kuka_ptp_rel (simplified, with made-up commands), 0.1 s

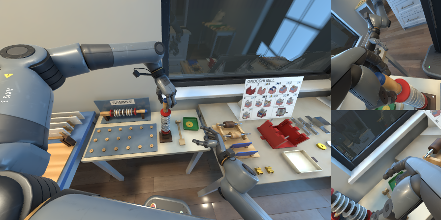R joints -27 46 -31 133 -29 -22 137, 433 -114 228, 43 84 -33, 86 -49 -13, 50, tips 16 1 123, 28 91 125, 6 44 74, -13 40 66. L joints 93 56 -84 91 139 -76 -80, 527 73 329, 1 1 -100, 59 81 1, 32, tips 17 -22 123, 26 -71 124, 6 -72 125, -13 -40 62. Torso joints 729. Head 8 47. Camera 129 13 715, 67 10 -73, 15 -99 0

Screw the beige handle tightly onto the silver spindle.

R: PTP_REL {A1 0.11, A2 0.08, A3 -0.05, A4 0.07, A5 0.08, A6 -0.15, A7 0.00}
R: GRIP(50.0)
L: PTP_REL {A1 2.05, A2 3.74, A3 -3.10, A4 5.74, A5 -2.91, A6 8.80, A7 11.58}
L: GRIP(32.8)
